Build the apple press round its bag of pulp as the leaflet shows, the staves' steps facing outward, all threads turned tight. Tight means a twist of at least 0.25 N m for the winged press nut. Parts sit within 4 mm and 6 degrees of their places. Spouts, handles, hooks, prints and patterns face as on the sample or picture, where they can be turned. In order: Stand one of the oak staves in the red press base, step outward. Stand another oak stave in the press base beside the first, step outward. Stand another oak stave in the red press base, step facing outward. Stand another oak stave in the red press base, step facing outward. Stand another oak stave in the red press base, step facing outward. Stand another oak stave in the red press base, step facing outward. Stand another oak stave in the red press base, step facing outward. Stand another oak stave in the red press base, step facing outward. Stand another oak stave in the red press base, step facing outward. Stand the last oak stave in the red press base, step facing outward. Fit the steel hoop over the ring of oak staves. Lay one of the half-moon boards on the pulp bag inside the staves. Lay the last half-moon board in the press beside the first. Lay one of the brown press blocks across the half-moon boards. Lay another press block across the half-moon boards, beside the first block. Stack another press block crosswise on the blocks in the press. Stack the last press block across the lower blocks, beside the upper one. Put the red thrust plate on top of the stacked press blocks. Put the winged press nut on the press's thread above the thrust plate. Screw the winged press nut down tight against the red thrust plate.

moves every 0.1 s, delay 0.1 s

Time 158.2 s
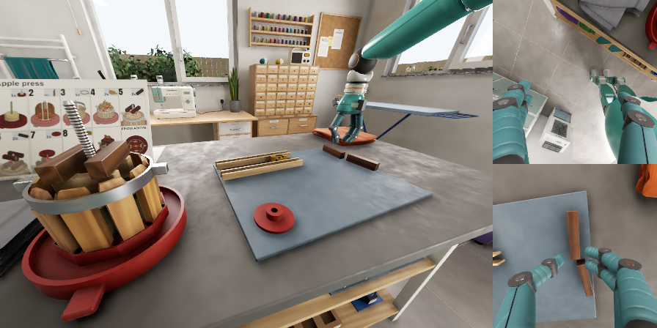C526 R585545389500600500596500528030t500476646i512523646m488523646e596458321 L400474189500600499573501568126t500575645i512426647m488426647e413442121 E458526

R500506500
R501512500500499500500
R501519500
R500523500
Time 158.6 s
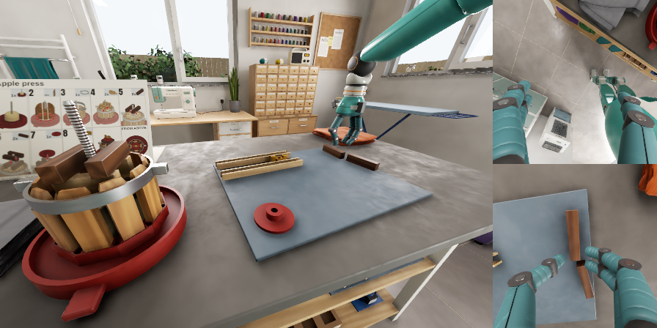C526 R585549389500600500596500529030t500476646i512523646m488523646e595460322 L400474189500600499573501568126t500575645i512426647m488426647e413442121 E458526

R500521500
R500515500
R500508500
hold
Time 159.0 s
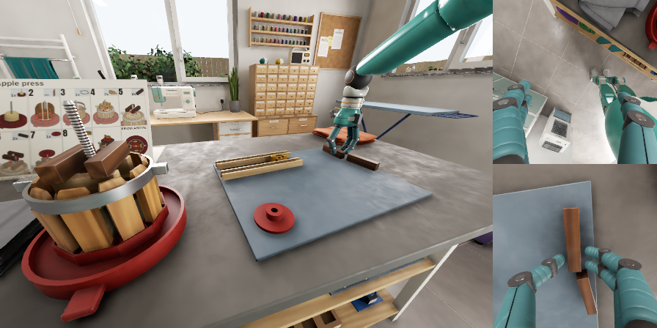C526 R585556388500600500596500529030t500476646i512523646m488523646e593464323 L400474189500600499573501568126t500575645i512426647m488426647e413442121 E458526

hold
hold
Rt500506500i500493501m500493501
Ri500489501m500489501
Rt500506499i500490500
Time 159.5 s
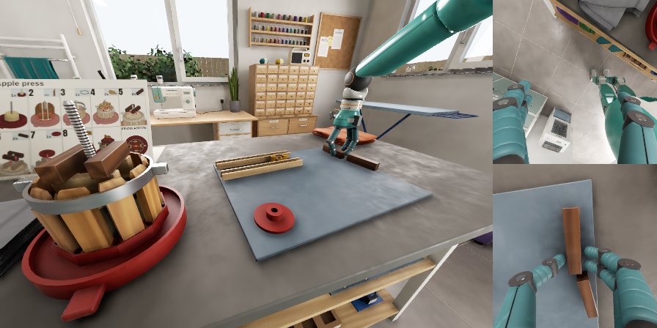C526 R585557389500600500596500529022t500480646i512519647m488519647e593464323 L400474189500600499573501568126t500575645i512426647m488426647e413442121 E458526

Rt500506500m500494500
Rt500504499i500497499m500498499
Rt500511496i500493497m500494497
Rt500516493i500489495m500489495
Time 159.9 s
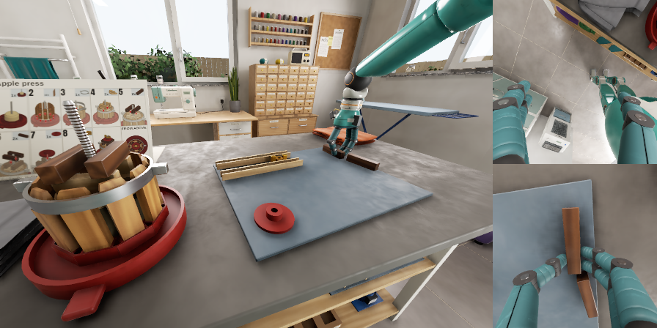C526 R585557389500600500596500529016t500482646i512515647m488515647e593464323 L400474189500600499573501568126t500575645i512426647m488426647e413442121 E458526

Rt500517492i500487494m500487494
Rt500517493i500486495m500486495
hold
hold
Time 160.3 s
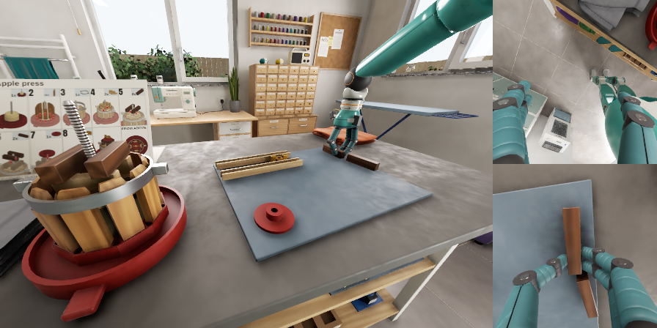C526 R585557389500600500596500529015t500483645i512515647m488515647e593464323 L400474189500600499573501568126t500575645i512426647m488426647e413442121 E458526

R500494500
R498486499500499500500
R490476495
R480470489500497500500
